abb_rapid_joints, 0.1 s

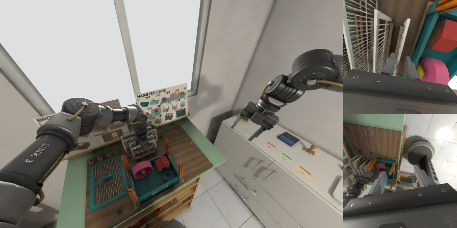R joints 124 57 -113 115 -72 28 16, 461 -325 1247, 0 31 -95, -71 -68 -22, 70. L joints 88 7 -125 64 -57 14 86, 607 145 969, -1 0 -100, -91 -41 1, 26. Torso joints 912. Base. Camera 136 -5 1619, 78 -4 -63, -6 -100 0
T_ROB_R: MoveAbsJ [123.5,57.1,-113.0,114.8,-71.7,28.1,15.7], vmax, fine, tool0;
T_ROB_R: g_MoveTo 69.9;
T_ROB_L: MoveAbsJ [88.5,6.8,-125.2,64.0,-57.1,13.7,85.7], vmax, fine, tool0;
T_ROB_L: g_MoveTo 26.2;
Set_torso [911.8];
Set_base [0.0,0.0,0.0];

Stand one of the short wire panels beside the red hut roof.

T_ROB_R: MoveAbsJ [123.6,57.2,-113.0,114.9,-71.7,28.1,15.7], vmax, fine, tool0;
T_ROB_L: MoveAbsJ [86.9,6.2,-125.6,62.3,-56.2,13.1,85.1], vmax, fine, tool0;
Set_base [0.1,0.0,0.0];
